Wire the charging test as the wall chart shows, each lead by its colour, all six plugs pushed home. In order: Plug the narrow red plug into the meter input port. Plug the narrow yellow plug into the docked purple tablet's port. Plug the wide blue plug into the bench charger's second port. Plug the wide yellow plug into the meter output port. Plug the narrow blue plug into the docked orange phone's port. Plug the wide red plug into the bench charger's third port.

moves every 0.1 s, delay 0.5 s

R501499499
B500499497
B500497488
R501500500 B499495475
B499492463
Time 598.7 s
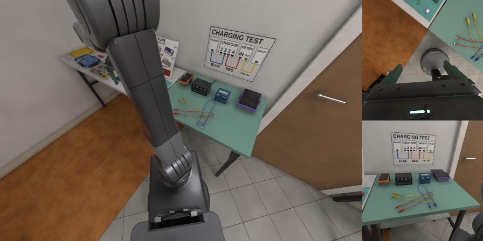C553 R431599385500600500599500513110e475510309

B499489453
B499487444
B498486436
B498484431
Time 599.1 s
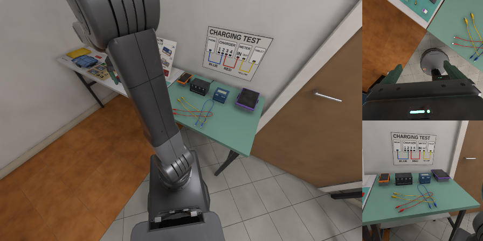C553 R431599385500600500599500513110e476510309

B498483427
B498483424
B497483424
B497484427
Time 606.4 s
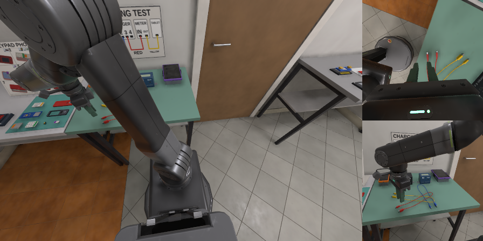C553 R391620351500600500445501584022e456515306

R501499499500500500500
hold
R501500499499500500500
R506505497496500497500
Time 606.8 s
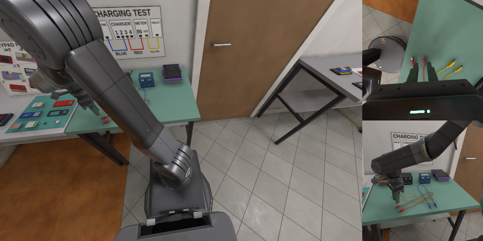C553 R386628358500600500445500583022e448519311

R511511495492500494500
R512513494490500493500
R512512495490501494500
R508511497493501496500
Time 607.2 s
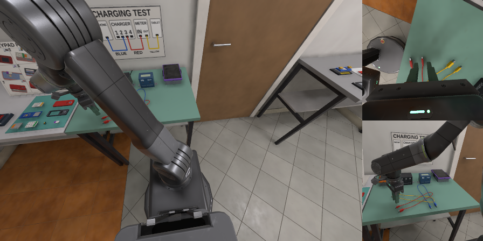C553 R386628358500600499445501583022e448519311

R504511498496500498500
R501509499
R500507501
R499504503502500501500
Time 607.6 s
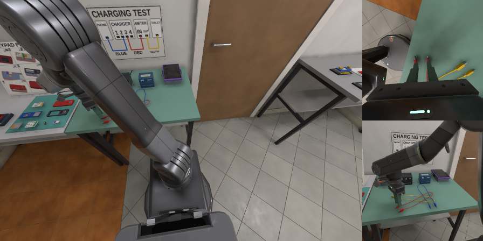C553 R391633356509599486446517582022e444522315

R498502504505500503500
R498504505511500507500
R498506506517500511500
R499508505521500513500
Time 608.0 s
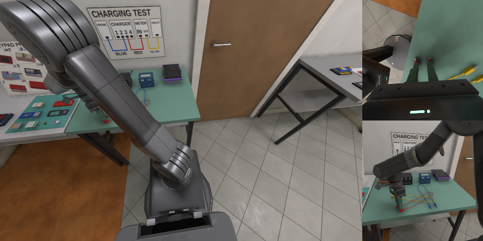C553 R391637356511598482446521582022e441524317

R498507504521500513500
R496502505515500510500
R495500507507500505500
R496501507500500501500
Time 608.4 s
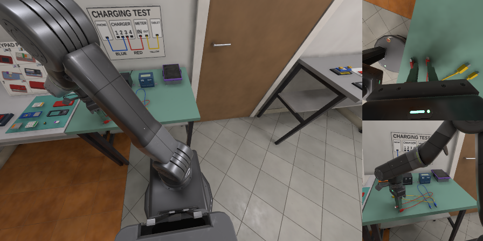C553 R389638358501600498445502584022e445521314

R498502504496499498488
R499502502496500497500
R500502502497500498500
R500503502494500496500
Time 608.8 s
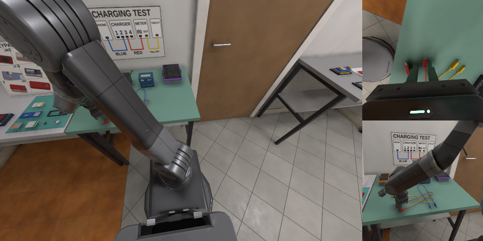C553 R388640361487597520447476581022e448519309

R501504501490500493500
R501503500490500494500
R501503500493500496494
R501501500496500498494
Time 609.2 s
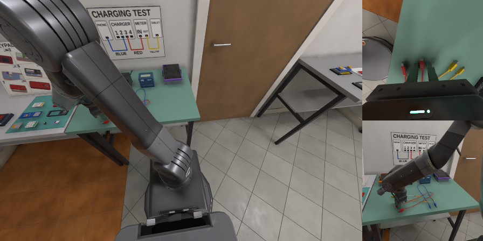C553 R387641362491599513446484582013e446520311

R501500500499500499495
hold
hold
hold
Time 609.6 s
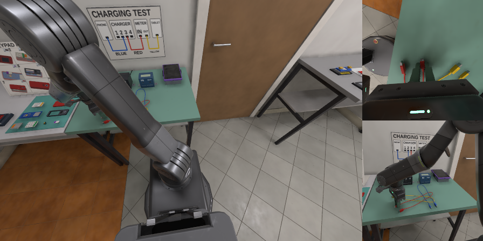C553 R387641362499600501445499583011e442523316

hold
hold
R501496499
R501491500500501500500
R504483503500505500500
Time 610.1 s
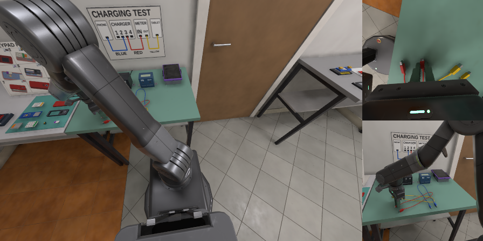C553 R387641362500600500445500583011e442524316

R509477508500510500500
R516475515500517500500
R522476522500525500500
R527481527500532500500
R531488531500536500500
R532495532500538499500
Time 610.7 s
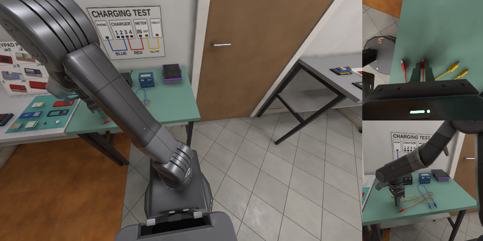C553 R388636363500600500450500586011e446521315

R532499533501539499500
R533500533501539500500
R534500533500538500500
R533501533500538500500
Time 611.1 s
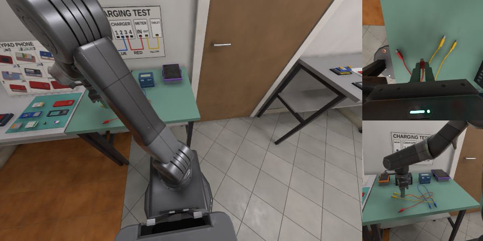C553 R398627374500600499489501599011e453519318

R533501533501539499500
R533500533501539499500
R531500532500537500500
R526502531500532500500
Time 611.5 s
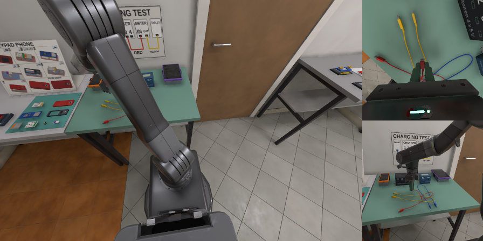C553 R412626388500600500547501588011e457519325

R520504529501525500500
R513506524501516500500
R506506519500508500500
R502505513500503500500
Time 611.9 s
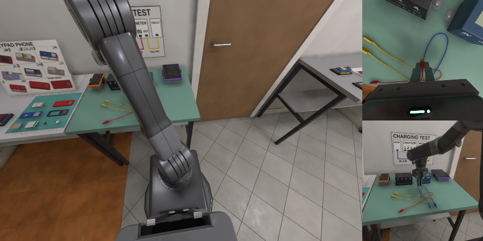C553 R426627404500600500589500546011e461521333

R500503507
R500501503501500500500
hold
hold
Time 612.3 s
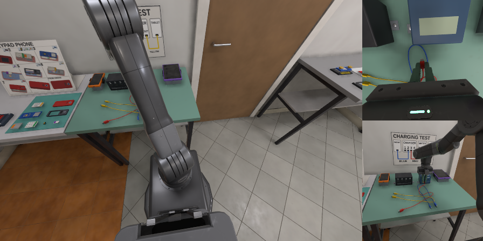C553 R434630416500600499599500514011e461525341

hold
hold
R500498498
hold
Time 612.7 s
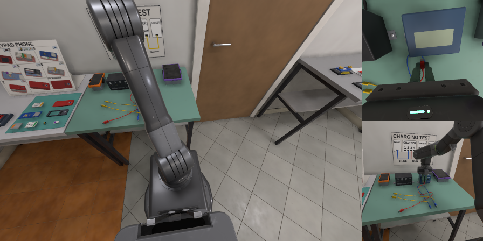C553 R434631419500600500599500513011e460527343

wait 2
R501500504
R502500508
R501500508
R500499506
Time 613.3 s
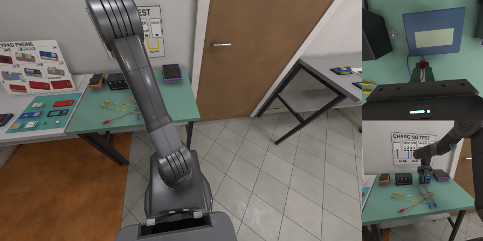C553 R434631419500600500599500513011e460526342

R500500504
R500500504
R500499505
R500499506
R500499506
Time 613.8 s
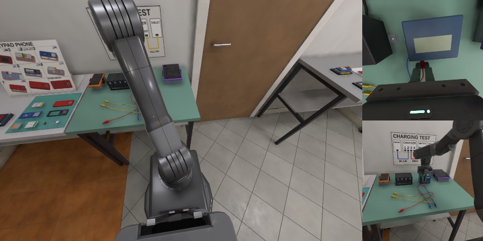C553 R434631422500600500599500513011e460528345

R499500507
R499500507
hold
R501500501
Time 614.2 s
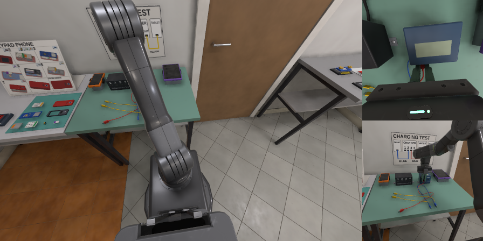C553 R433631424500600499599500513011e459529346

R501500498
R501500497
hold
hold
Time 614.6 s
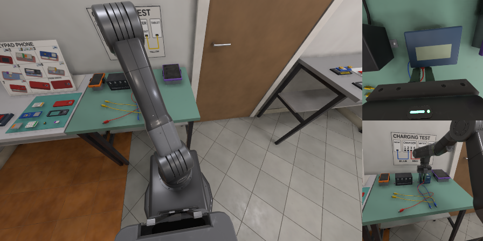C553 R433631425500600499599500513011e459530348

R501499499
R501499500499500500514
R501499500500500500508
hold
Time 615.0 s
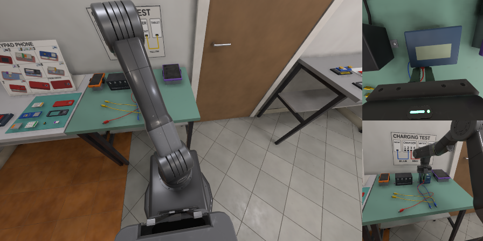C553 R433631424500600500599500513011e459529346

R501499500500500500500
hold
R501496499
R501493497
R500489491500499500500
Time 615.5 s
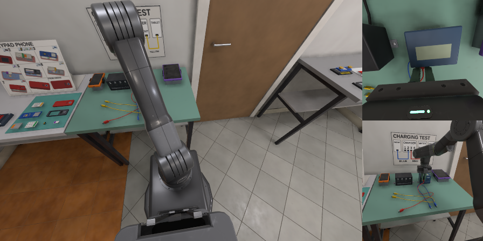C553 R433631425500600500599500513019e459529346

R498486484500497500503
R490487477500492500500
R479490472500485500500
R465495472500476500500
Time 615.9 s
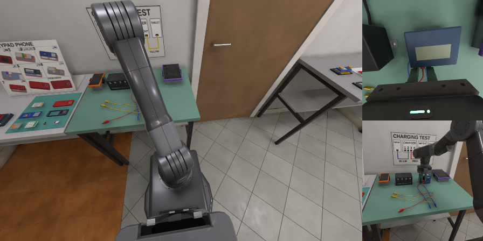C553 R433629424500600500599500513019e460529346

R453500473500469500500
R446503473500465500500
R444503474500463500500
R443503475500463501500
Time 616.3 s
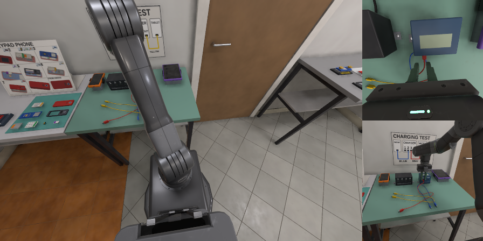C553 R430625417500600500597500522022e460525338

R444503475499464501500
R450502477499467500500
R458502480500472500500
R471501486500480501500
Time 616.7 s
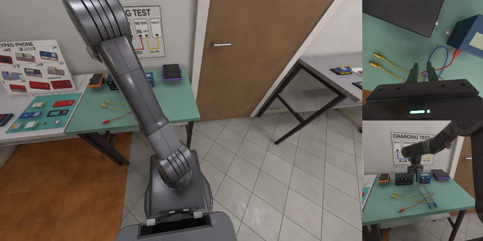C553 R409625405501600500575499566022e450526333

R482500492500488501500
R492500496500495501500
hold
hold
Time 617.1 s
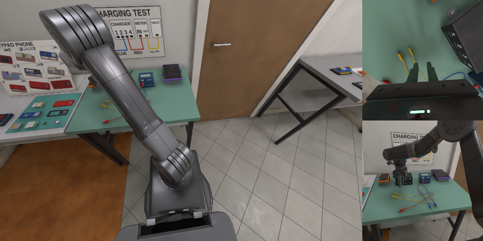C553 R383627394501600500527500596022e439531331

hold
hold
R503505494495500501500
R505512489490500502500
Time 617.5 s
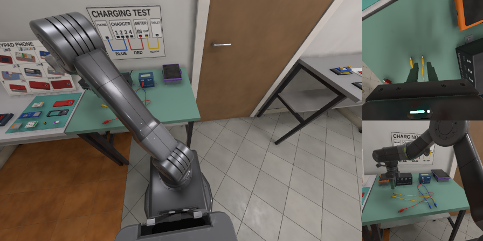C553 R378627392500600500516500599022e436532330

R506514489488500502500
R505513489488500502500
R503512493492500502500
R502510497496500501500
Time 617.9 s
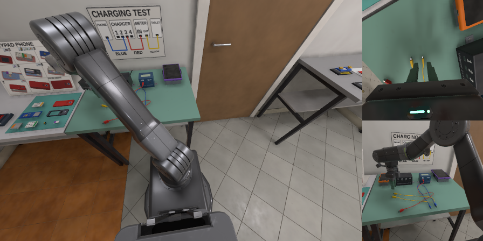C553 R378628391500600497516503599022e436532331

R501508499
R501507501
R502504503502500500500
R502502505506500499500
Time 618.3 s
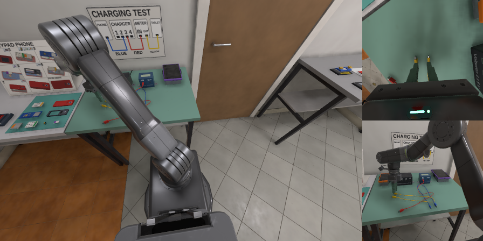C553 R380634387497598482516519597022e436535335

R503505506513500497500
R503507506520500496500
R503508504524500496500
R502506504525500496500
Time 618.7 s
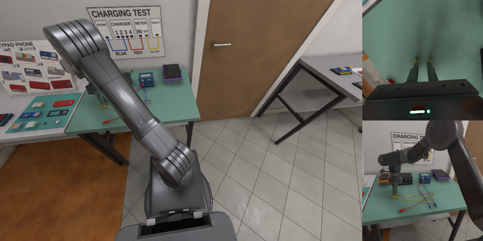C553 R380637387497598480516520597022e435536336

R502501507518500497500
R502500509508500499500
R502502508500500500500
R502503505496500501489
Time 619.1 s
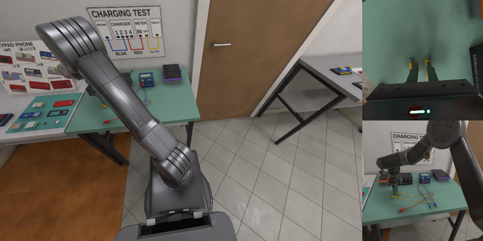C553 R380639390501600503517497599022e435533329

R501503503495500501500
R501502502496500501500
R501503502493500501500
R502503501489500502500
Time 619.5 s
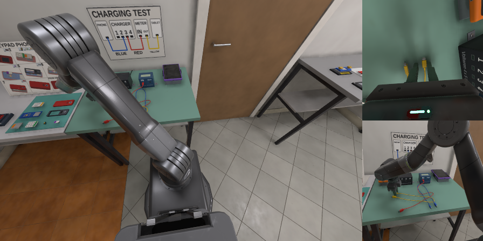C553 R381640393504597523516476596022e434532327

R501504501489500502500
R501503500492500501494
R501502500496500501494
R501501500499500500495
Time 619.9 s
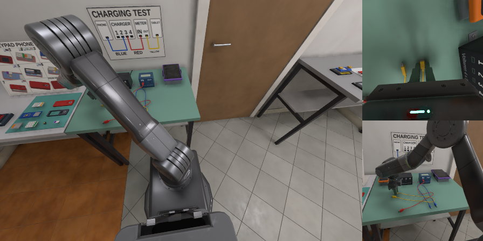C553 R381641394502599513516487598012e434534330

hold
R501501499
hold
hold
